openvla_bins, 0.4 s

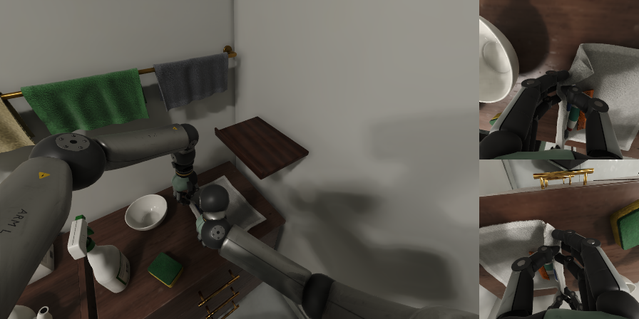R -97 262 663, -14 69 71, -83 31 -46, 2, tips 0 -10 145, 23 -2 144, 0 10 148, -23 -3 145. L -215 154 785, -14 75 65, 82 -28 50, 2, tips 0 11 144, 23 6 144, 0 -9 147, -23 0 145. Base. Head -8 42. Camera 706, 0 -74 -67

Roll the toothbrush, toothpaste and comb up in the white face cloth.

147 121 138 128 123 133 0 128 128 128 128 128 128 128 128 128 128 128 128 146 120 137 128 128 128 0 128 128 128 128 128 128 128 128 128 128 128 128 128 128 128 128 128
